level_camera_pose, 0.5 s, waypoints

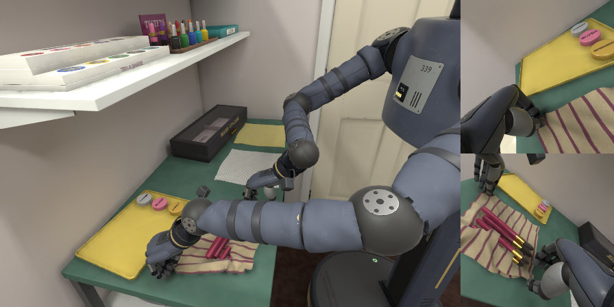R 57 505 552, -2 100 2, -92 -2 38, 26, tips 15 27 124, 21 67 126, 4 67 125, -12 68 121, -28 69 109. L -182 542 401, 1 100 5, 99 0 -14, 0, tips 17 -40 125, 17 -51 125, 4 -47 126, -13 -47 122, -28 -49 109. Base. Camera 1021, -3 50 87, 100 6 0
R514626388498600502408498538026t500500500i500500500m500500500r500500500l500500500 L455636350501600505599500486000t500500500i500500500m500500500r500500500l500500500 B500500500

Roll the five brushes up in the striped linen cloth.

R514626388498600502408498538025t500501500i500499500 L455636354501600505598500480000t501475489i502515494m500507496
